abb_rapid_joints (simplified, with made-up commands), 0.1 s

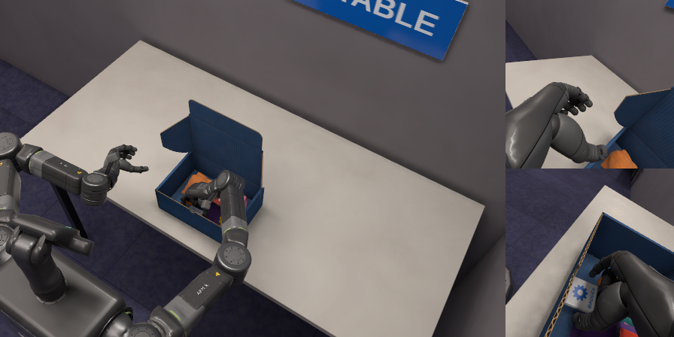R joints 77 8 -84 46 117 -69 -59, 532 29 840, -22 3 -98, 0 100 3, 43, tips 15 7 125, 15 87 126, 6 43 74, -10 40 66, -21 39 60. L joints 87 50 -85 137 25 -105 162, 485 194 1054, 75 -33 -57, -40 -92 0, 66, tips 15 -6 125, 21 -87 126, 4 -87 126, -13 -88 122, -27 -90 109. Torso joints 283. Base. Camera -141 -565 2297, 52 29 -81, 54 -84 4
T_ROB_R: MoveAbsJ [76.9,8.3,-84.5,45.9,116.6,-68.9,-59.0], v10, fine, tool0;
T_ROB_R: g_MoveTo 43.1;
T_ROB_R: Set_thumb [15.0,7.0,124.5];
T_ROB_R: Set_index [15.3,86.7,125.7];
T_ROB_R: Set_middle [6.4,43.3,74.3];
T_ROB_R: Set_ring [-10.1,40.0,66.2];
T_ROB_R: Set_little [-21.0,38.8,59.8];
T_ROB_L: MoveAbsJ [86.7,50.4,-85.0,136.7,25.1,-105.0,161.6], v10, fine, tool0;
T_ROB_L: g_MoveTo 66.1;
T_ROB_L: Set_thumb [14.6,-6.4,124.6];
T_ROB_L: Set_index [21.0,-87.5,125.6];
T_ROB_L: Set_middle [4.1,-87.4,125.6];
T_ROB_L: Set_ring [-12.6,-87.8,121.7];
T_ROB_L: Set_little [-27.4,-90.2,108.8];
Set_torso [282.9];
Set_base [0.0,0.0,0.0];

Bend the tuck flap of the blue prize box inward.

T_ROB_R: MoveAbsJ [79.5,10.8,-83.9,51.9,114.9,-68.1,-55.2], v300, fine, tool0;
T_ROB_R: Set_thumb [15.1,6.4,124.5];
T_ROB_R: Set_index [15.4,87.1,125.7];
T_ROB_R: Set_middle [6.4,43.3,74.4];
T_ROB_R: Set_ring [-10.1,39.9,66.1];
T_ROB_R: Set_little [-20.6,38.8,59.8];
T_ROB_L: g_MoveTo 66.5;
T_ROB_L: Set_thumb [14.7,-6.2,124.6];
T_ROB_L: Set_middle [4.2,-87.9,125.6];
T_ROB_L: Set_ring [-12.5,-88.0,121.7];
T_ROB_L: Set_little [-27.3,-90.1,108.9];
Set_base [-0.1,0.0,0.0];
